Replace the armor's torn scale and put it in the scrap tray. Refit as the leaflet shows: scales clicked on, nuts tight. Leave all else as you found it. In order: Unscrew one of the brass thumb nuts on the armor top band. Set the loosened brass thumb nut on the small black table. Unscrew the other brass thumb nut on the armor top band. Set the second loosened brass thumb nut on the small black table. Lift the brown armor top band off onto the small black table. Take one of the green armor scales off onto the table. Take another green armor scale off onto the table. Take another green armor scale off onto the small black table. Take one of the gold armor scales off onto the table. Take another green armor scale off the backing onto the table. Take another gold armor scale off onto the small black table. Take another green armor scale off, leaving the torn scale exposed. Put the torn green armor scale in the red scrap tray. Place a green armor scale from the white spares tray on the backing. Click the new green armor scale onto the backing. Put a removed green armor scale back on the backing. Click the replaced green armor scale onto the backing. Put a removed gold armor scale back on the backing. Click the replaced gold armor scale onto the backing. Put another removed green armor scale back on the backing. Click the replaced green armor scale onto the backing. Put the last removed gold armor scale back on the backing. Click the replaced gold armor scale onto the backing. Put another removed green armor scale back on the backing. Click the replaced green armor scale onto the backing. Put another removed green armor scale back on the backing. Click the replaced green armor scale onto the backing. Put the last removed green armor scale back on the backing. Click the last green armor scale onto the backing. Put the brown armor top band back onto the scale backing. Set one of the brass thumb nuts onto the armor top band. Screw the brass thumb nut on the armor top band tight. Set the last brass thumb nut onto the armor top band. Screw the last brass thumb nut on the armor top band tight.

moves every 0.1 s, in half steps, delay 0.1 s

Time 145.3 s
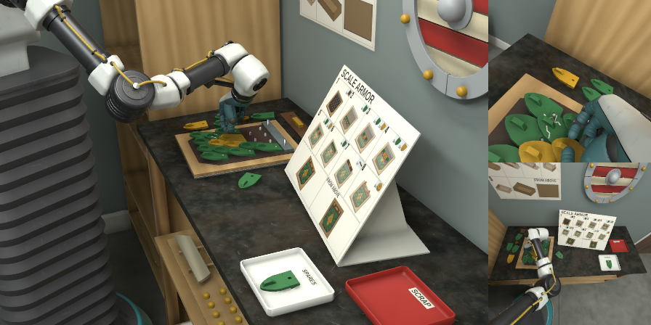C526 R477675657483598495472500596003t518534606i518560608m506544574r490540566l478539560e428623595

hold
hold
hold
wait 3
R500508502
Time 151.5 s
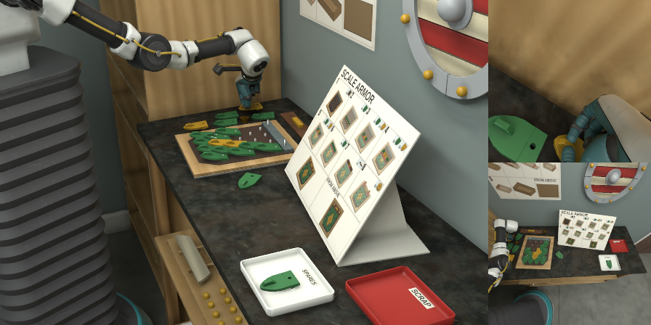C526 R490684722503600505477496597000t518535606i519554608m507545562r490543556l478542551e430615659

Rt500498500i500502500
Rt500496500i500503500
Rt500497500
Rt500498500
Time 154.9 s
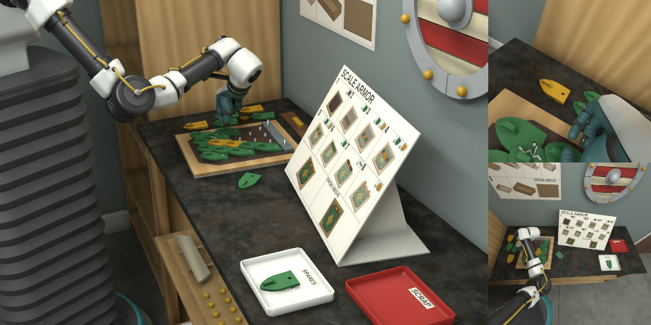C526 R474675669484599495472500596003t518534606i518560608m506543574r490540566l479539560e425629605

hold
hold
hold
hold
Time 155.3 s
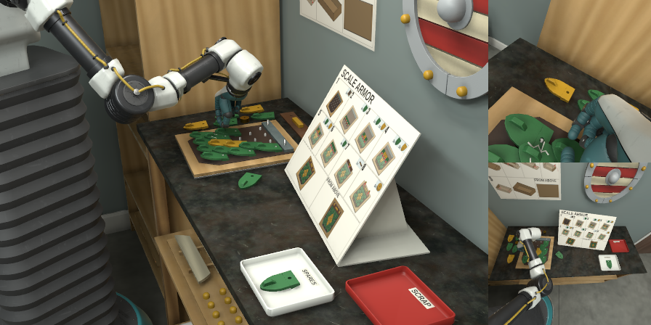C526 R474675668484599495472500596003t518534606i518560608m506543574r490540566l479539560e425629605

hold
R500498500
R500498502
hold
hold
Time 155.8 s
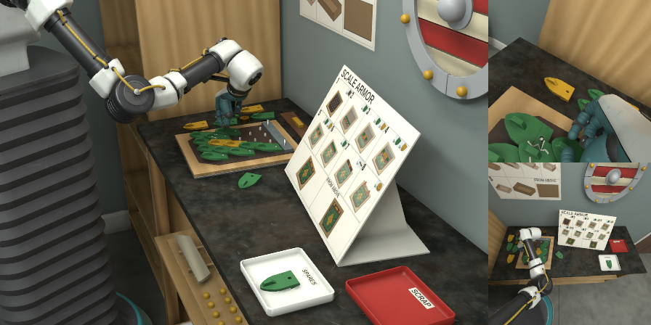C526 R474676668484599495472500596003t518534606i518560608m506543574r490540566l479539560e425629605

hold
R498506500
R498516500
R496518502
R496514502
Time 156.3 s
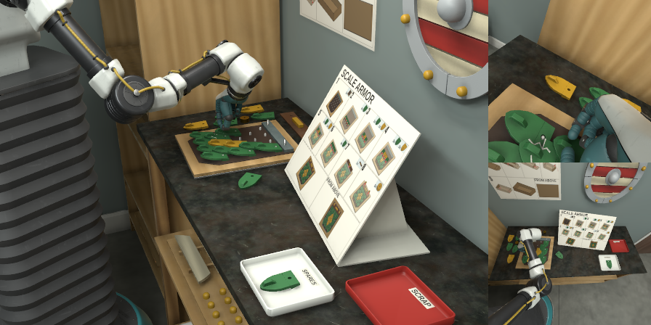C526 R474678668484599495472500596003t518534606i518560608m506543574r490540566l479539560e425629606

R498510502
R498506500
R498504498500500500500
hold
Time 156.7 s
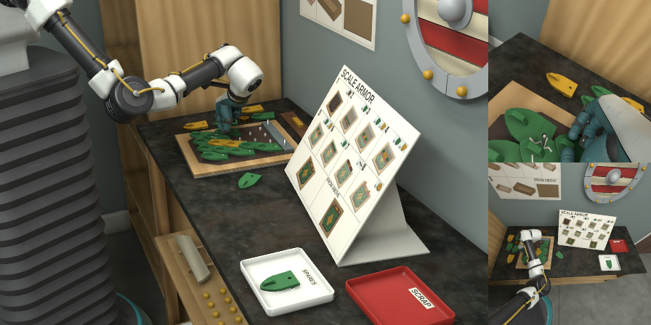C526 R474680669484599495472500596002t518534606i518559607m506543574r490540566l479539560e424630607

Ri500501501
Rt500504500i500496501
hold
Rt500499500
Ri501495500
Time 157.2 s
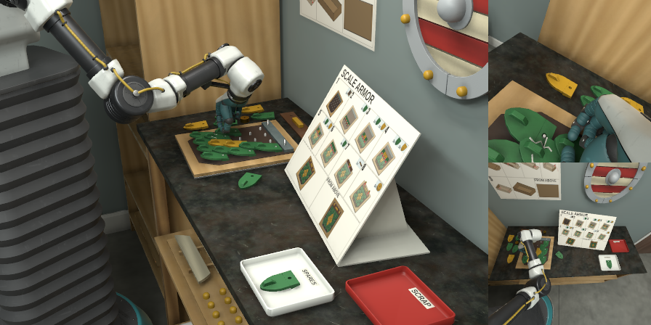C526 R474680669484599496472499596001t518534607i518557608m506543574r490540566l479539560e425630607

hold
Ri501495500
Ri499500500
Rt501510496i501493496m500500499r500500499l500500499
Rt502519490i503486490m500500497r500500497l500500497
Rt503523485i505480485l501500497
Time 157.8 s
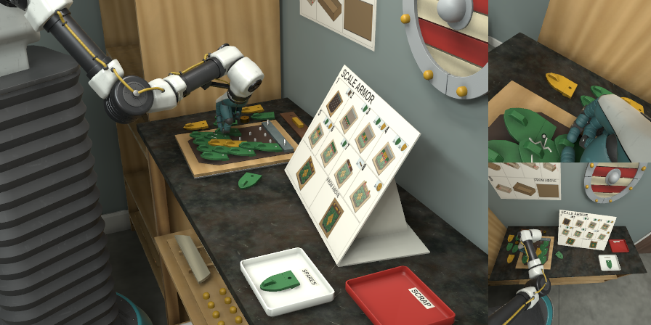C526 R474680669484599496472499596000t518535606i519554607m506543573r490540565l479539559e424630607

R498502498m500500497r500500497
Rt503523485i505479485m500500497r500500497l501501497
R498500498m500500497
Rm500500497r499500497
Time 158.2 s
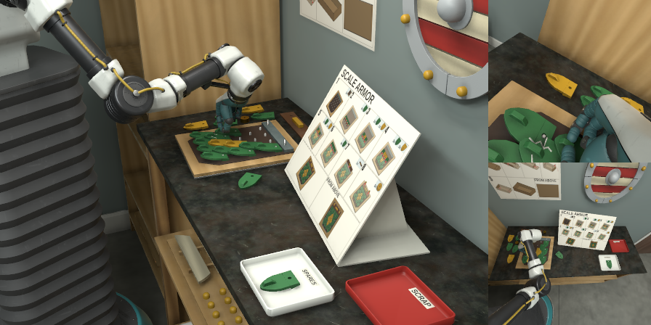C526 R474680669484599496472499596000t518536606i519555607m506543569r491540562l480539555e424630607

R496498498i505479484m500500497r499500497l500500498
R496496498
Rm500500497r500501497l500500498
R496494498
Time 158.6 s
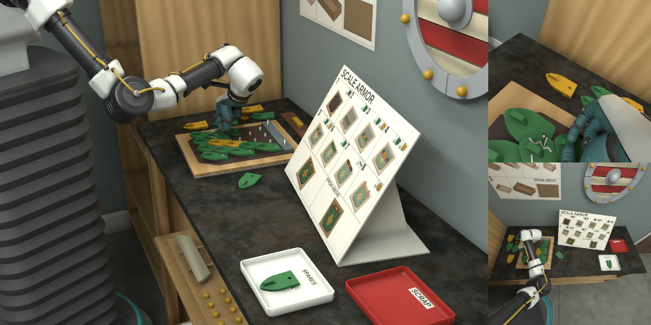C526 R474680669484599496472500596000t518536607i519554608m506543566r490540559l479540553e424630606

R498492498
R498490498t503522484m500501498r500501499l500501499
R496488498
R496484498
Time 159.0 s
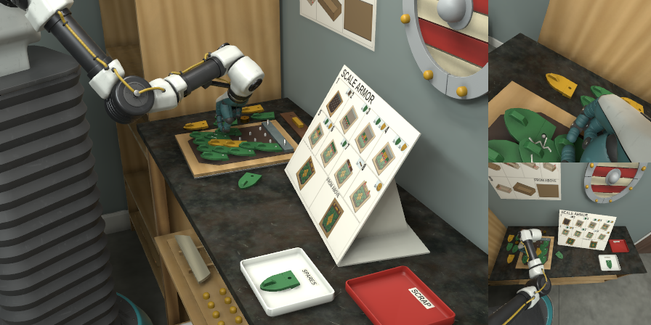C526 R474679669483599495472500596000t518536607i519555608m506544563r490541557l479540552e425630606

R496486500i505478483m500501500r499501499l500501499
R498480502
R498476502
R498472500
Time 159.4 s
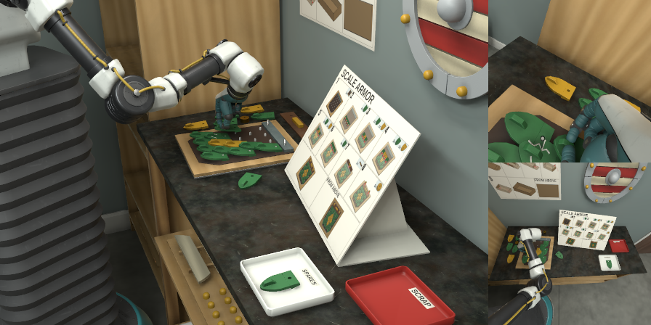C526 R474676668484599495472500596000t517536607i519554608m506545563r490542556l478542551e425629605

R498472500
R498482500
hold
hold
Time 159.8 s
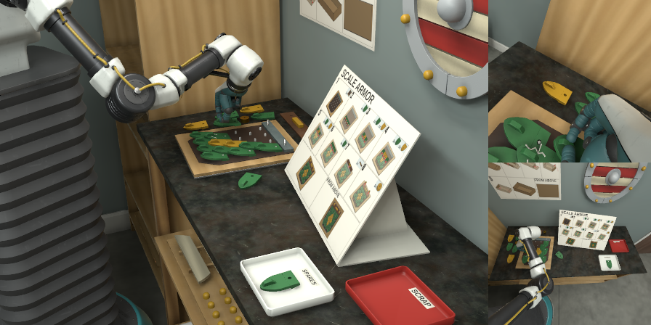C526 R474672668484599495472500596000t517536607i519554608m506545563r490542556l478542551e426628604

R474490510502496498500t503521485i505480484r500501500
R450486519504492494500t502517489i503483487m500500499
R424492527508488490500t502513491i503486490
R410500531510486488500t501511493i502488492
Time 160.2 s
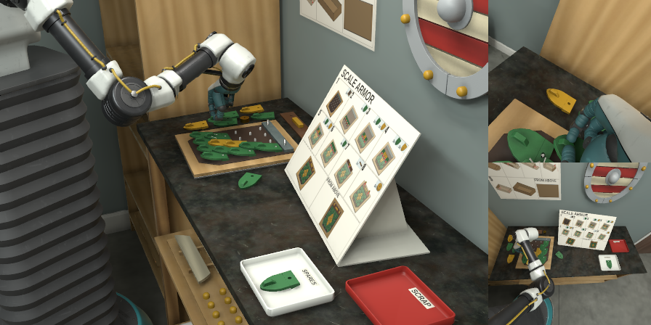C526 R468671671487599497468499595000t517536607i519554608m506545563r490543556l478542551e424629602

R400512533510484488500t501509494i501490493
R401522535510484490500t501508495i501491494
R403532535510484490500t501507496i499492495
R407536535512484490500i497493496
